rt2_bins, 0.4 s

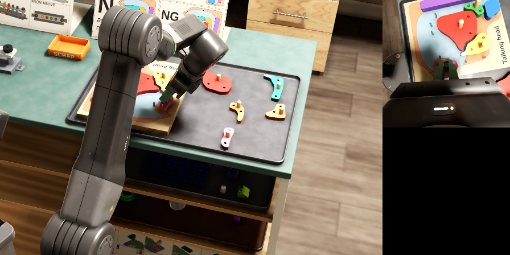R 587 197 57, -15 51 -85, 96 28 -1, 11. Base. Camera -416 -621 1168, 59 43 -69, 60 -80 2

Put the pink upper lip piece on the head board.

0 128 128 128 128 128 128 187 128 128 128
